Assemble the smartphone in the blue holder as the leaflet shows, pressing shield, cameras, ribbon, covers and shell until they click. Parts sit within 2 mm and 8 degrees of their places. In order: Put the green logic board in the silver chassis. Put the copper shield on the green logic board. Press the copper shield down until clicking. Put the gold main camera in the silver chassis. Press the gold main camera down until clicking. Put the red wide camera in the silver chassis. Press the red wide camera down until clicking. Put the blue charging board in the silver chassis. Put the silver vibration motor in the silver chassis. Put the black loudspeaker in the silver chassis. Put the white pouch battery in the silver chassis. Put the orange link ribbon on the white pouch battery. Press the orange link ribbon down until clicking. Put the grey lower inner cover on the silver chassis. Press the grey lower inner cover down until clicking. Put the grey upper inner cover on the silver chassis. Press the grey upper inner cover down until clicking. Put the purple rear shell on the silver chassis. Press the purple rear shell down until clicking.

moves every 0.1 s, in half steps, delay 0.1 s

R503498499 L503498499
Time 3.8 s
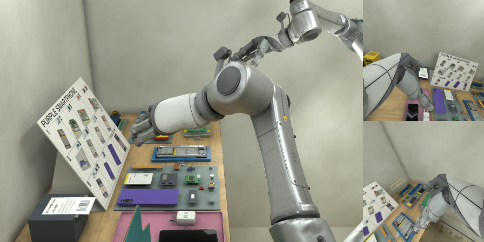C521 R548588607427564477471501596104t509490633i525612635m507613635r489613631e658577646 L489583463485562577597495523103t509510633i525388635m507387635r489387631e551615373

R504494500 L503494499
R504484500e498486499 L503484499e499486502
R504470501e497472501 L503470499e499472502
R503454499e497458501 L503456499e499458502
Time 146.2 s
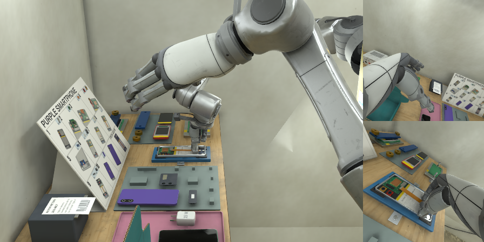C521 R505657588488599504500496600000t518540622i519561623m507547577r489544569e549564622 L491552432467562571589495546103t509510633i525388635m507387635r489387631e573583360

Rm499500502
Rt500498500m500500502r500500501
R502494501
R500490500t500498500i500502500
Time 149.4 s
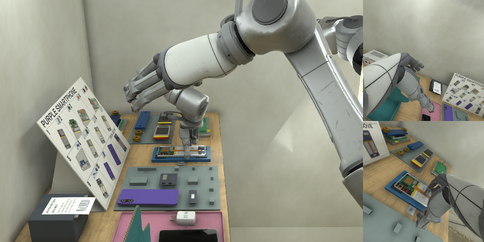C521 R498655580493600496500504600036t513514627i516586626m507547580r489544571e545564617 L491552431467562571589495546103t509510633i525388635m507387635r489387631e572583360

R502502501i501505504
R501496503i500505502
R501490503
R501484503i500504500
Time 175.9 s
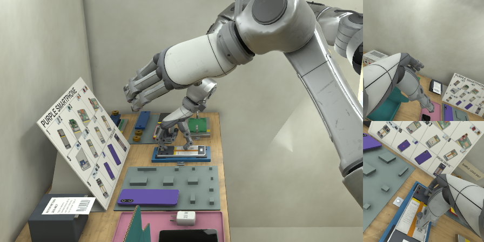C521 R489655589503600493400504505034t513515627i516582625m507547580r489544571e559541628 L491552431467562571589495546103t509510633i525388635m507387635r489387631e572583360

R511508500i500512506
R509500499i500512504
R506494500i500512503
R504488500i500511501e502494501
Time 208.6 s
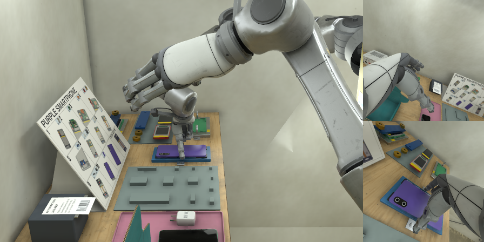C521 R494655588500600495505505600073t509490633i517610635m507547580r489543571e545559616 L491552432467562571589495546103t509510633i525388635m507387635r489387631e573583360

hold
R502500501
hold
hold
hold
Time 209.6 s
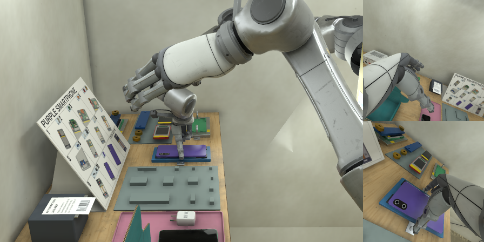C521 R493655589500600499505501600073t509490633i517610635m507547580r489543571e544559615 L491552431467562571589495546103t509510633i525388635m507387635r489387631e573583360

R500500506506500500500
R502498507
R502498507
R502498507
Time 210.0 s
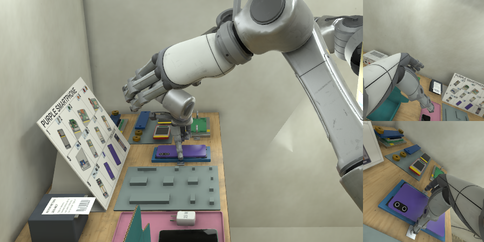C521 R493655591500600503505497600073t509490633i517610635m507547580r489543571e543560614 L491552431467562571589495546103t509510633i525388635m507387635r489387631e573583360

R504500508
R504498508
R502498505
R500498504
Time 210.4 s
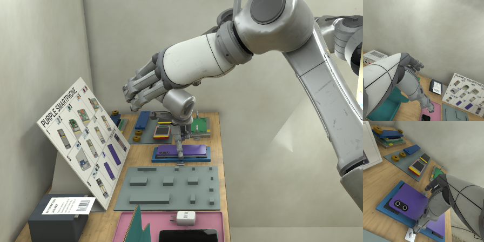C521 R493655592500600503505497600073t509489633i517610635m507547580r489543571e543559615 L491552432467562571589495546103t509510633i525388635m507387635r489387631e573583360

R502498505
hold
R503498503
hold
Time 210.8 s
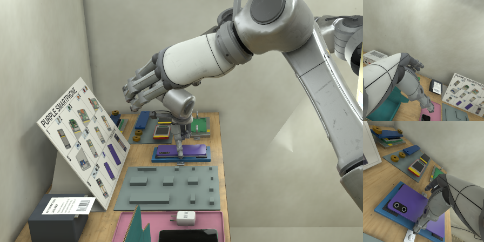C521 R493655593500600503505497600074t509489633i517610635m507547580r489543571e543559615 L491552431467562571589495546103t509510633i525388635m507387635r489387631e573583360

hold
R501498498t500502501
R501498496
R501498492
R502498490
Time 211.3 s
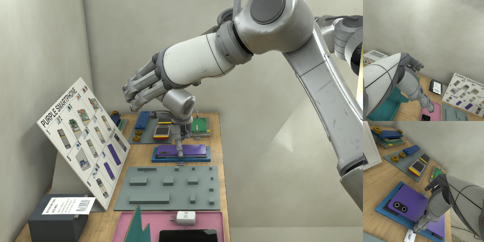C521 R493655592500600503505497600072t509491633i517610635m507547580r489543571e543559615 L491552432467562571589495546103t509510633i525388635m507387635r489387631e573583360

hold
Rt500499500
hold
hold
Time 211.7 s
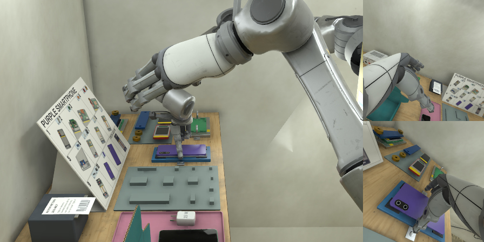C521 R493655591500600503505497600073t509490633i517610635m507547580r489543571e543559614 L491552432467562571589495546103t509510633i525388635m507387635r489387631e573583360

hold
R503488499498500499500t501503501i500497501
R503480499496500500500t501507501i500493501
R502474494496500500500t502509500i500491500
R502474488496500500500t502510500i500497500
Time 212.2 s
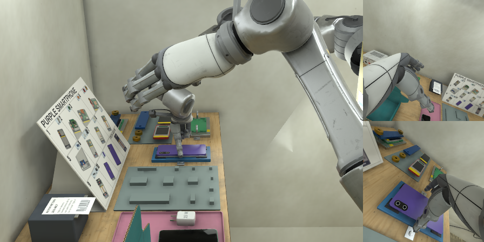C521 R493653591500600502505498600067t509493634i517606636m507547580r489543571e543558615 L491552431467562571589495546103t509510633i525388635m507387635r489387631e573583360

R503478475496500500500t501503499i500498499
R504484465496500500500t501503500i500497500
R505490459496500500500t500503500i500496500
R505496457494500500500t500502500i499499500
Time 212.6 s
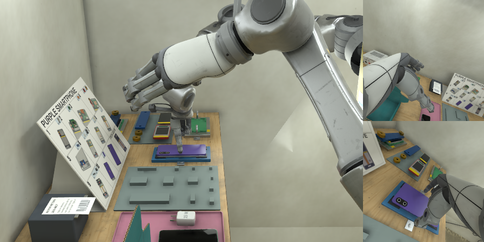C521 R493649586500600499505501600056t511502634i517600635m507547580r489543571e543556614 L491552432467562571589495546103t509510633i525388635m507387635r489387631e573583360

R506500462494500500500
R504500472496500500500
R503500482
hold
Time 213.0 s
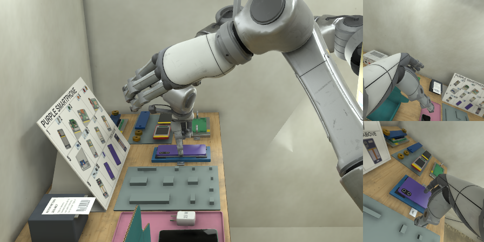C521 R493649578500600495505505600053t511504634i516599636m507547580r489543571e541557612 L491552431467562571589495546103t509510633i525388635m507387635r489387631e573583360

R503498497
hold
R502498501
hold
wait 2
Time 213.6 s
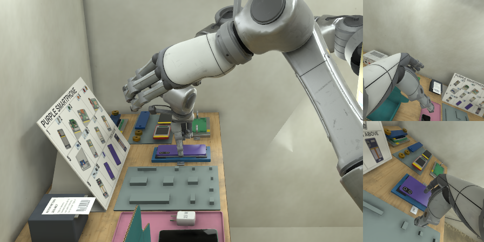C521 R493649577500600495505505600053t511504634i516599636m507547580r489543571e541557611 L491552431467562571589495546103t509510633i525388635m507387635r489387631e573583360

R502508501
R501518503
R501522503
R502520501
R502518501i501500500
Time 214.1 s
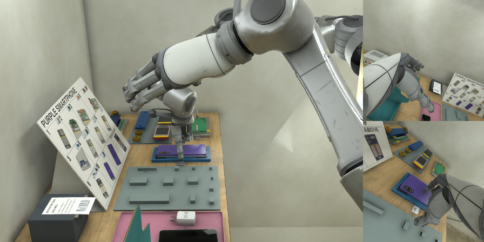C521 R493652577500600495505505600053t511504634i516599635m507547580r489543571e540559611 L491552431467562571589495546103t509510633i525388635m507387635r489387631e573583360

R504526501i501499500
R503532503
R502536505
R502536505i502497501
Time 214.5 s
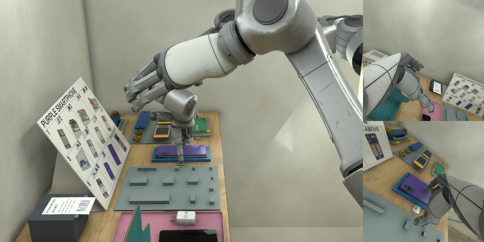C521 R493653576499600498505502600054t511504634i515601634m507547580r489543571e539560609 L492552431467562571589495546103t509510633i525388635m507387635r489387631e573583360

hold
Ri503496502
hold
Ri503495502
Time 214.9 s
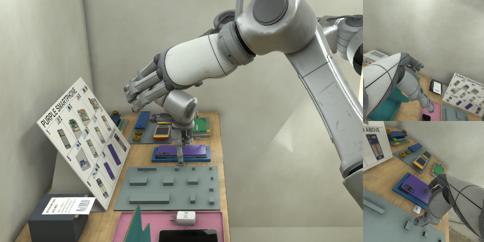C521 R493653576499600501506499600054t511504634i515601634m507547580r489543571e538561607 L492552431467562571589495546103t509510633i525388635m507387635r489387631e572583360

R504522506i503495502
R504508506
R502498505i503495502e511490517
R503490503
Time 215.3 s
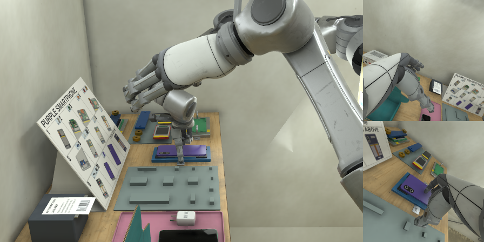C521 R493653577499600500506500600053t511504634i516598636m507547580r489543571e539560608 L491552431467562571589495546103t509510633i525388635m507387635r489387631e572583360

R504484501i503497501
R504478500i501499500
R502478501496500500500i499503499
R502484501i498503498
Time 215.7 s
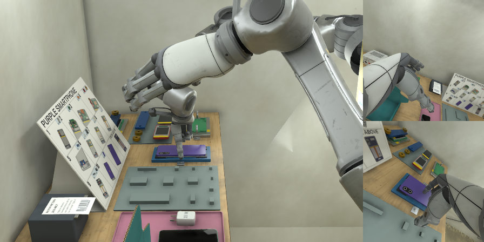C521 R494650577500600496505504600051t511504634i518595637m507547580r489543571e540557610 L491552432467562571589495546103t509510633i525388635m507387635r489387631e573583360

R502492501i498503499
R502496501
hold
hold
hold
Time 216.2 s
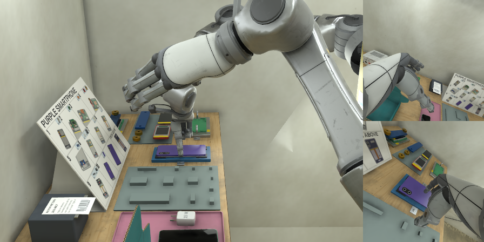C521 R493648577500600495506505600053t511504634i516599635m507547580r489543571e541556611 L491552431467562571589495546103t509510633i525388635m507387635r489387631e573583360

R504488501500500504500t499497500i500503500
R506476500502500511500t499493500i500506500
R511454498504500523500t498490500i500509500
R520438497507502533500t498490500i500509499
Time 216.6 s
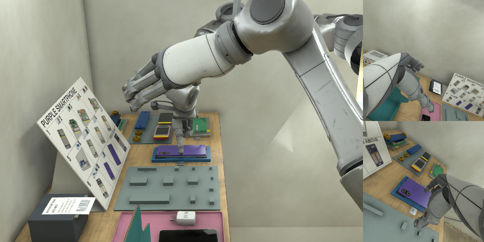C521 R494645577494600496505505600061t510498634i516604636m507547580r489543571e542554612 L491552432467562571589495546103t509510633i525388635m507387635r489387631e573583360

R531428497510502536500i500506499
R537428497509502538500
R543430495508502537500
R545438493508502537500
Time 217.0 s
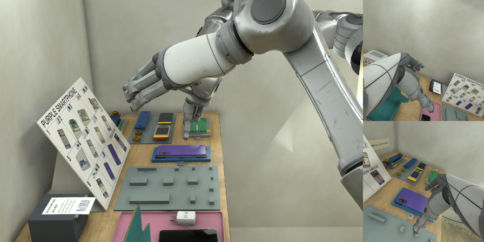C521 R499630576467595502506500600073t509490633i516612634m507547580r489543571e546546616 L491552431467562571589495546103t509510633i525388635m507387635r489387631e573583360

R540450496509502533500
R532460495508500531500e496474488
R520474497507500522500e491472479
R513484499504502512500e492478482
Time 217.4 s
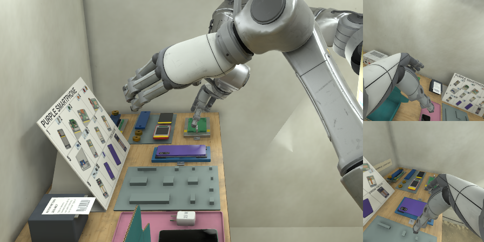C521 R506619575445583507506496600073t509490633i516612634m507547580r489543571e547538616 L491552432467562571589495546103t509510633i525388635m507387635r489387631e573583360

R506494500502502505500t500499500
hold
hold
hold
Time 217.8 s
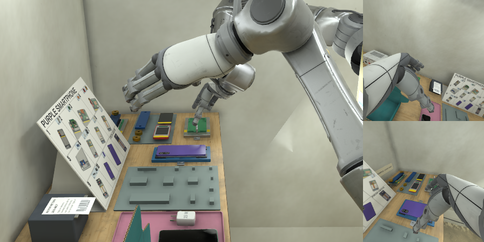C521 R506618575443582508507495600074t509490633i516612634m507547580r489543571e546537614 L491552431467562571589495546103t509510633i525388635m507387635r489387631e573583360

hold
hold
hold
hold
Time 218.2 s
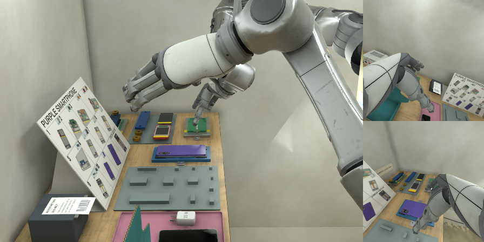C521 R506618575443582508507495600074t509489633i516612634m507547580r489543571e546537614 L491552431467562571589495546103t509510633i525388635m507387635r489387631e573583360

hold
hold
hold
hold
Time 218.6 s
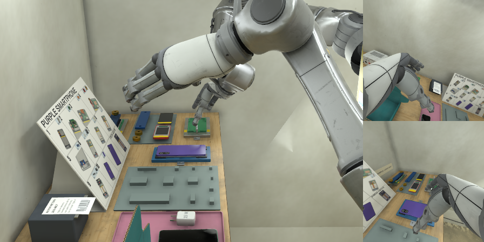C521 R506618575443582508507495600074t509489633i516612634m507547580r489543571e546537614 L491552431467562571589495546103t509510633i525388635m507387635r489387631e573583360

done
